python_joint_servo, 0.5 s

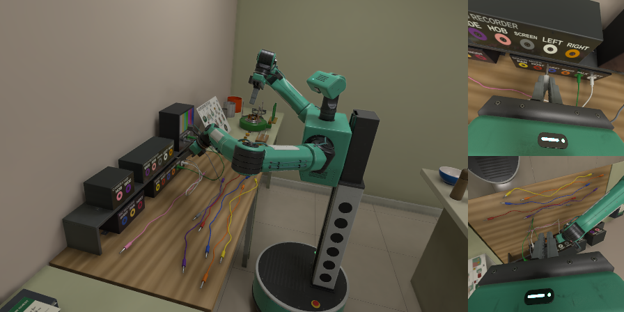R joints 124 14 -72 98 -62 88 -84, 410 92 452, 15 34 -93, 0 94 35, 5. L joints 108 52 -108 112 -124 63 72, 686 262 179, 71 2 -71, 2 -100 0, 10. Torso joints 598. Base. Camera 173 1435 785, 20 -89 -42, -96 -25 8
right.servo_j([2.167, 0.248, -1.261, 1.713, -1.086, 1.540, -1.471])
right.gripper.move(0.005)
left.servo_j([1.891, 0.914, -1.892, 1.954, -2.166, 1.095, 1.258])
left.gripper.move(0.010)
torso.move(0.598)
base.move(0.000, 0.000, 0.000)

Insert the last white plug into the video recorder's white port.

right.servo_j([2.168, 0.248, -1.261, 1.714, -1.085, 1.540, -1.470])
right.gripper.move(0.008)
left.servo_j([1.859, 0.874, -1.879, 1.855, -2.157, 1.048, 1.210])
left.gripper.move(0.000)
